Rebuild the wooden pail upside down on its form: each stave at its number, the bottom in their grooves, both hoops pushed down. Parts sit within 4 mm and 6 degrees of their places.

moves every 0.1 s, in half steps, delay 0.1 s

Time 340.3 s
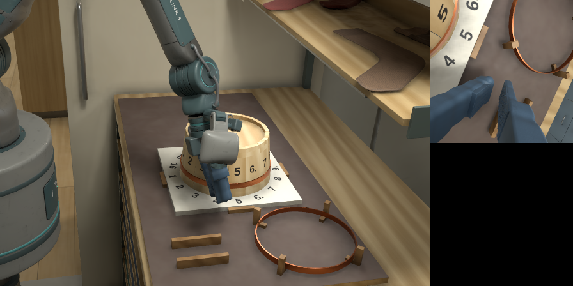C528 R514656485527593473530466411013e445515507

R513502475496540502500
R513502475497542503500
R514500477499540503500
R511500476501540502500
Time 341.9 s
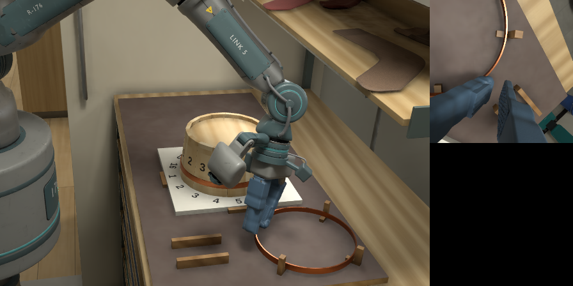C528 R527660465483595474432469433013e464537496

R517506478508538503500
R513508484506530504500
R507506491505520502500
R501502497503510501500
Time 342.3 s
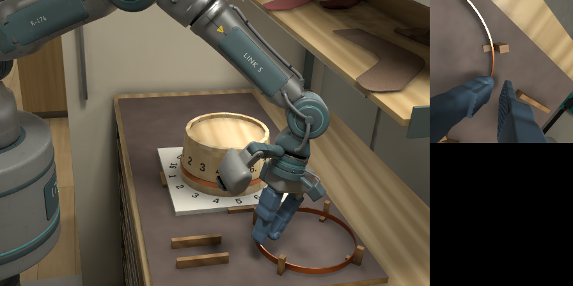C528 R530662460475595484419470450013e469546490

hold
hold
hold
R498496501
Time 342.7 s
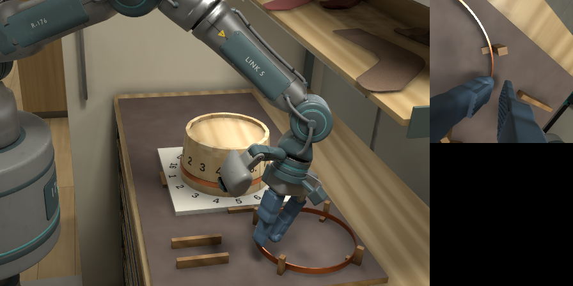C528 R530662460474595485417470452013e469548489

hold
hold
R497496503
R498496505
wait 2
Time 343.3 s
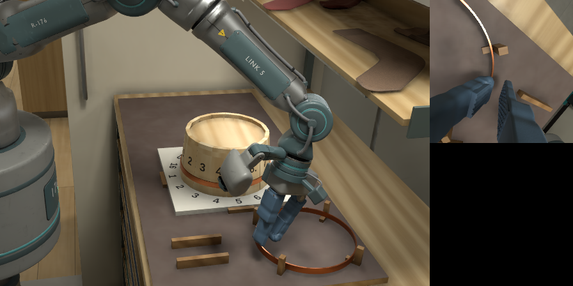C528 R530662460474595485418470452013e469548489

hold
R498518501
R500538500
R500546500
R502536499
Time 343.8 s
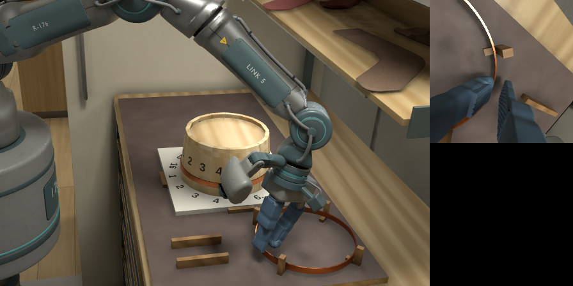C528 R531667460474595485418470452013e471550489

R501524502
R500514504
hold
R499500503
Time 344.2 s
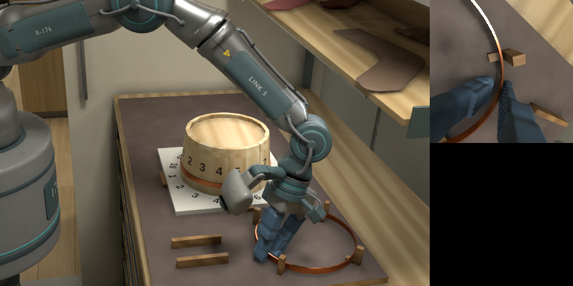C528 R531672460474595485418470452013e472554489

hold
R498496501500500500487
hold
hold
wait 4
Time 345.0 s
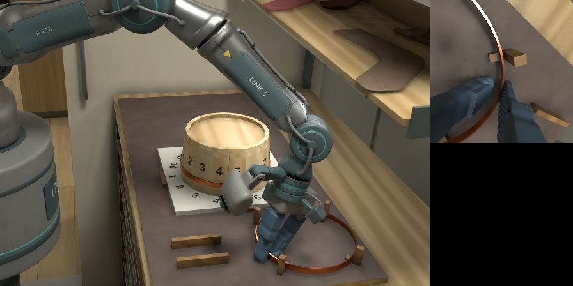C528 R531672460474595485418470452013e473555489

hold
hold
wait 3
R498492501501500493500
R499486503505500487500
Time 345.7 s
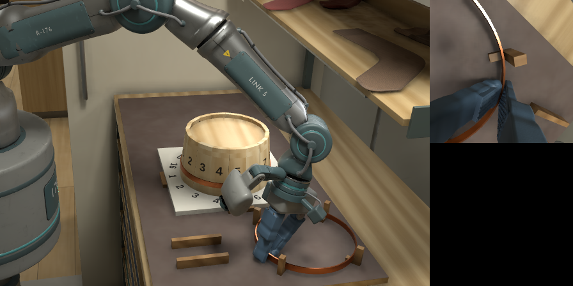C528 R531672460474595486418470452002e472555489

R499474503509500481500
R502466504511500480500
R502452504510500483500
R499440507510502487500
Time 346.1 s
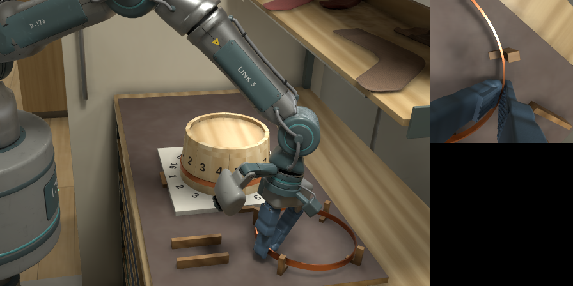C528 R532668461485598491415482450002e468546487

R489436526509506490500
R476436551512512493500
R464438574513516495500
R458438585514518496500
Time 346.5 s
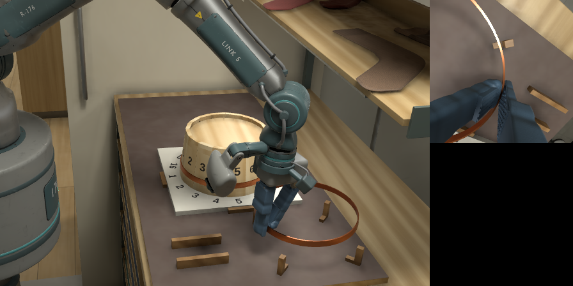C528 R530657465493600498412492453002e461535488

R453442589511516500500
R450442588508514503500
R447440585503508507500
R445440582496504510500
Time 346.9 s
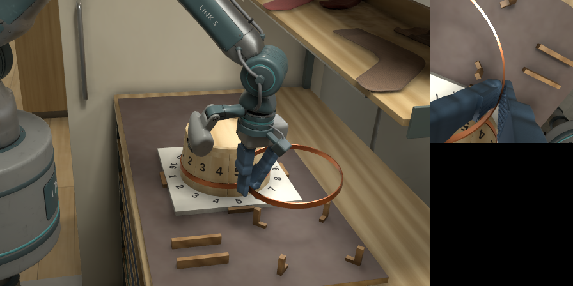C528 R522645482494600505407497463002e451522496

R443440580489496515500
R440444579484488518500
R439450582481482517500
R438460585482478514500
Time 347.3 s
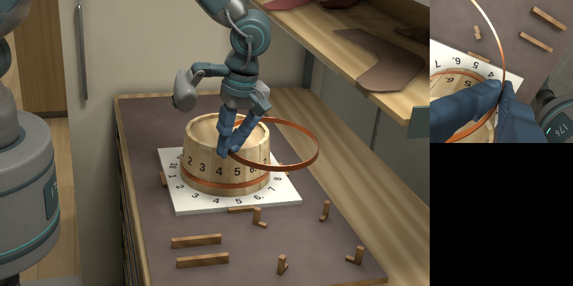C528 R511634499486599499409486462002e443514506

R438476589488474512500
R442490589492474512500
R455502573495480509500
R470506552499486507500
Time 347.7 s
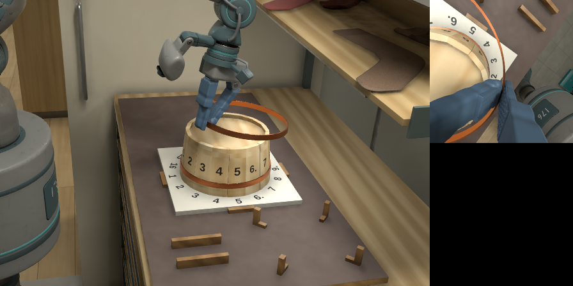C528 R499629516479597485418474449002e437509517

R482506525
hold
hold
hold
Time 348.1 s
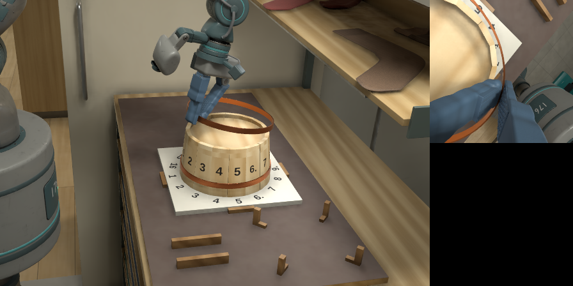C528 R495630524476596483422471445002e436509521

hold
hold
R500498500
hold
hold
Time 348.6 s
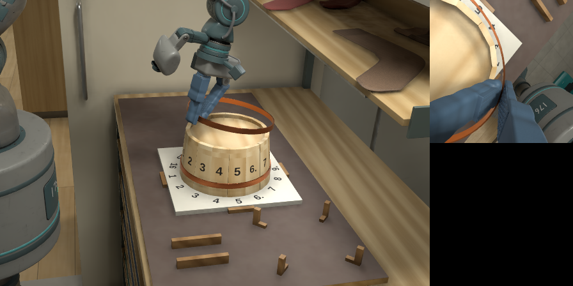C528 R495630523476596483422471445002e436510521

R497498499
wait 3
R500522500
R502544499497498499500
R496550495500498496500
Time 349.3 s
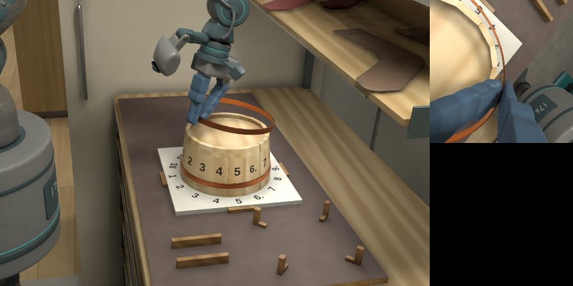C528 R495631523477596483422471445002e437510521

R491536495504500490500
R486526493509500485500
R491520493509500485510
R497510497507500491507
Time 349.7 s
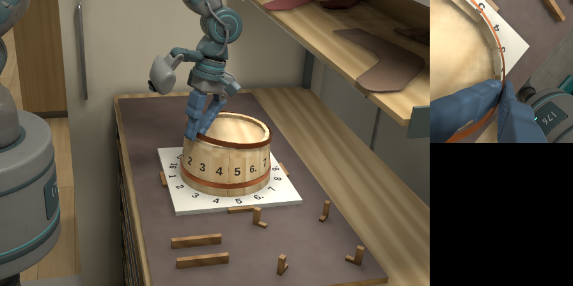C528 R494640522482597485421476444002e439511521

hold
R498498501
hold
hold
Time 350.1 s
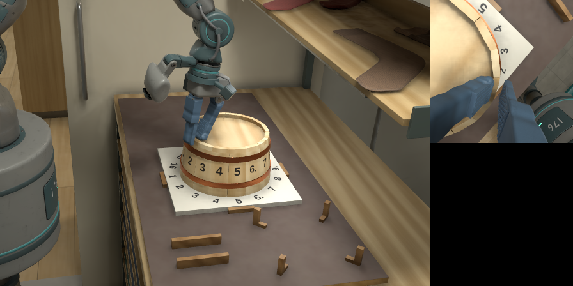C528 R494642522486598488420481443013e437510520

hold
R495482498
R496468495502502499493
R511466489503512497500
R529474481507522495500
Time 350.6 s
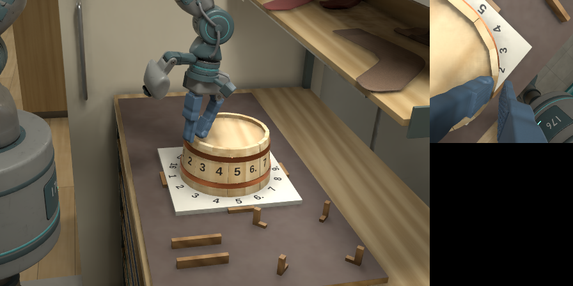C528 R494639522486598488420482443013e435509519

R549484473508530494500
R560490466510534494500
R567496463511534491500
R571500464511534491500
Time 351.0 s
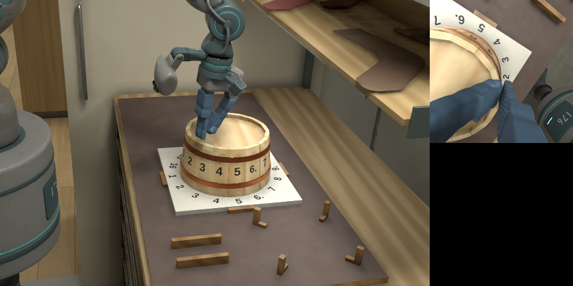C528 R503636517488599496410487458002e438510515

R579512465511534491500
R579520467511534491500
R562522476510528492500
R537516489508520494500
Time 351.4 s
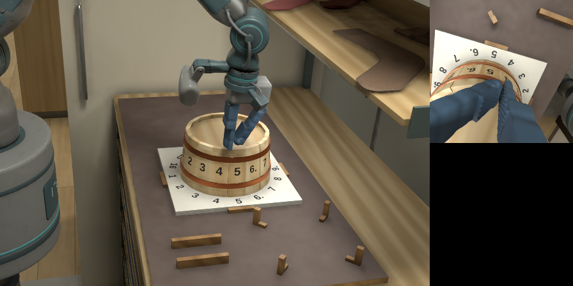C528 R518638509494600507402495481002e446516508

R514508498
hold
R497498503499500498500
hold
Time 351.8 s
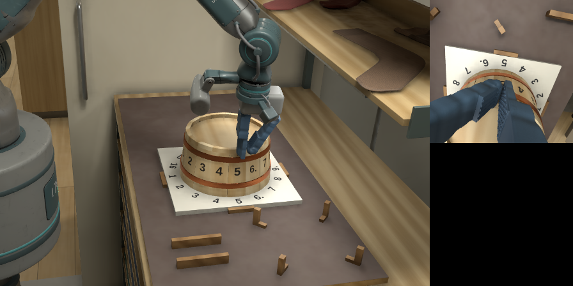C528 R524641507497599511401498489002e449519506

hold
R498506505499500498500
R498516510498500496500
R496520512
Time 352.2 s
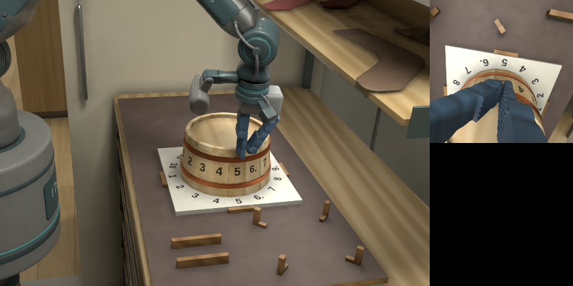C528 R523641508497599511401499490002e449519506

R498514510
R497512503
R498512501
hold
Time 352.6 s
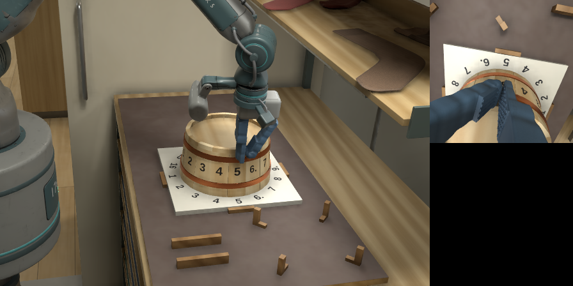C528 R523645509499599510401500489002e450520507

R498502501
hold
hold
R497494499
R498486496
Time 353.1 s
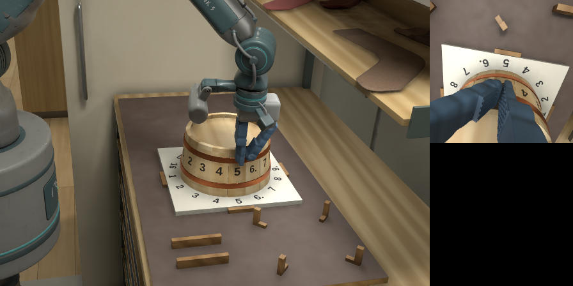C528 R523646509499599510401500489002e451520507

R500470494
R497460499
R490462524500494500500
R485472556500488500500
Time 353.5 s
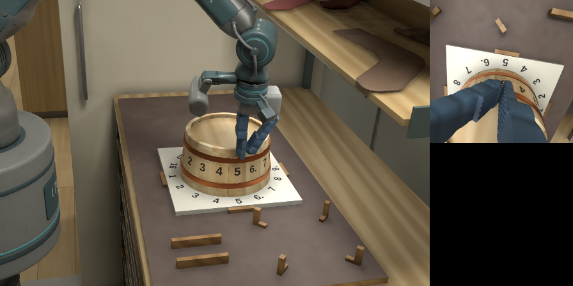C528 R523640509499599510401500489002e449518507

R478484583499482498500
R474488593498478496500
R473492596498476494500
R476492597497476493500
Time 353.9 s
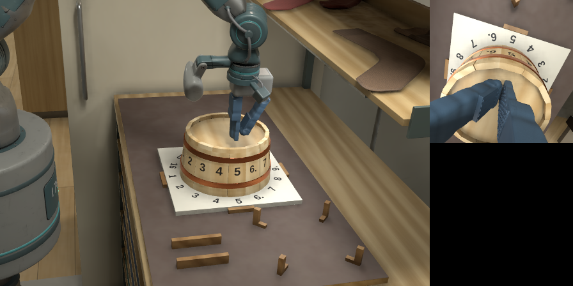C528 R519637525499600509403501476002e445515514

R476494597494476492500
R476496597492480490500
R477498594486492493500
R476500593483502496500
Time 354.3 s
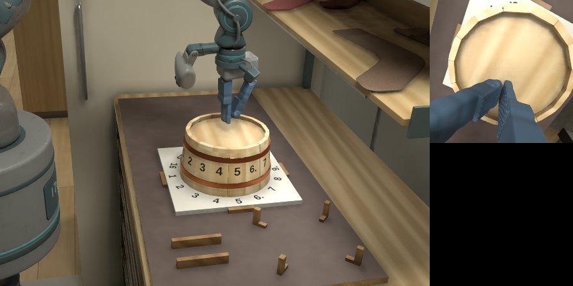C528 R515637545504600504408505462002e440513524

R476506593481508501500
R476510588482510503500
R481514569488506503500
R486514545494500502500
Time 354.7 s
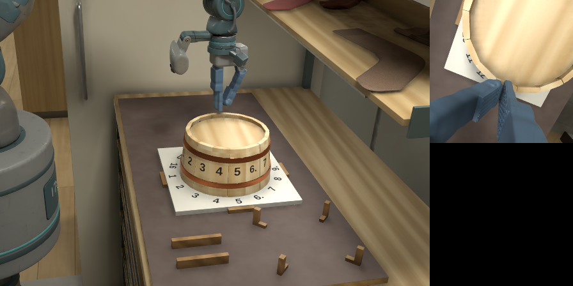C528 R511639564503599490406500467002e440515536

R491510519498498501500
hold
hold
hold
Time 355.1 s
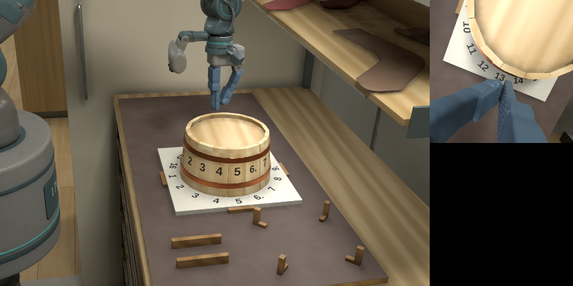C528 R509641568503599489406499466002e441517541

hold
hold
hold
R498496496
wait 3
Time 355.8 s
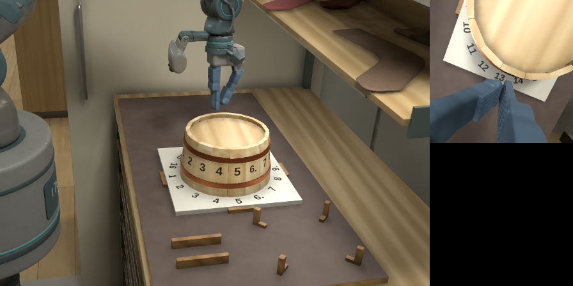C528 R509641568503599489406499466002e441517541

R503508492
R505516487
R505520487
R501514491
R498512494
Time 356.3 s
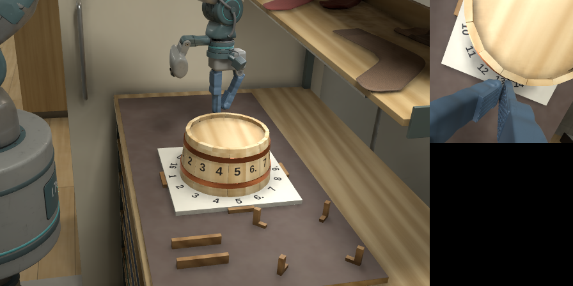C528 R511643566503599489406499466002e442519541

R497510499
R497508499
hold
R499500498502500499500
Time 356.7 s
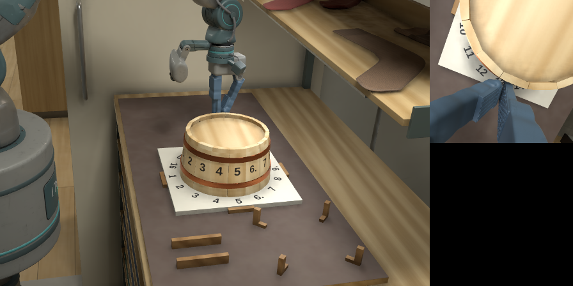C528 R510646566503599489406499466002e443520541

hold
hold
R498494501
R497486503
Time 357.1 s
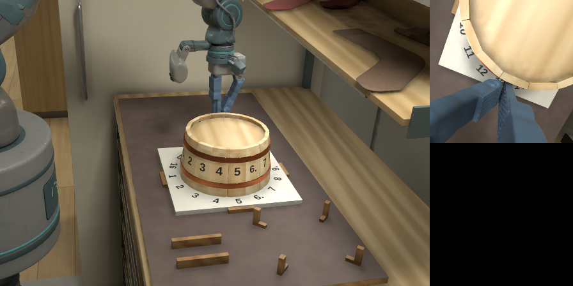C528 R510646566503599489406499466002e443519541

R496470506
R493456505501500497540
R483448501505502496540
R468444492508502494540
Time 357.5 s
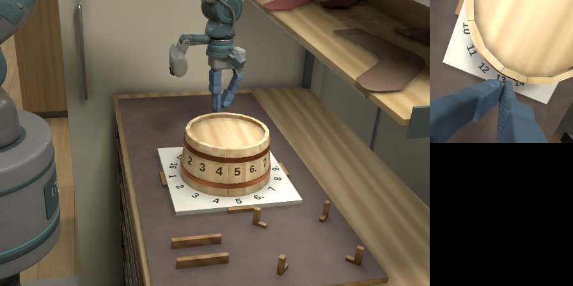C528 R510641567503599490406500466002e441517540

R456438484508500494529
R449434476507500495500
R448432474500500500500
R452434473493500505500
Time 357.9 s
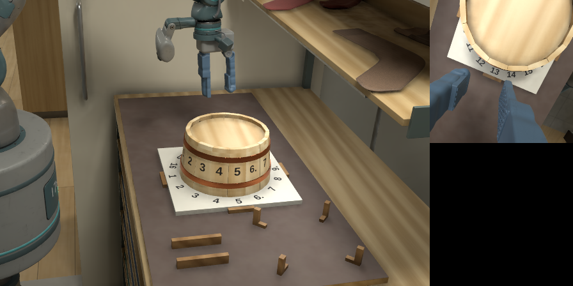C528 R502629565508600495406505467045e429508534

R463444479490498508500
R472460486492500508500
R484478494495500504500
R492490497
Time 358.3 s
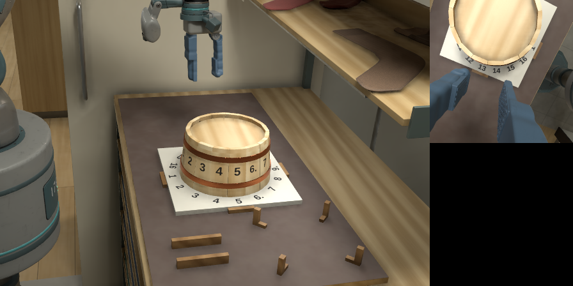C528 R495618561504599491406501466045e420503531

hold
hold
hold
hold
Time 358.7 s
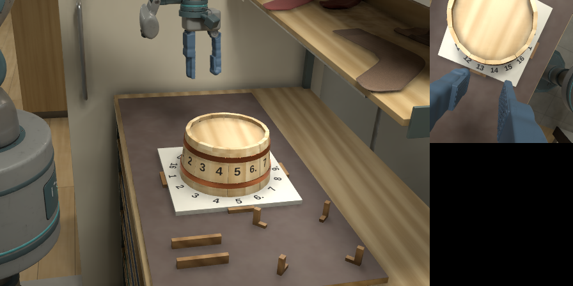C528 R494617561504599490406500466045e420503531

hold
hold
hold
hold
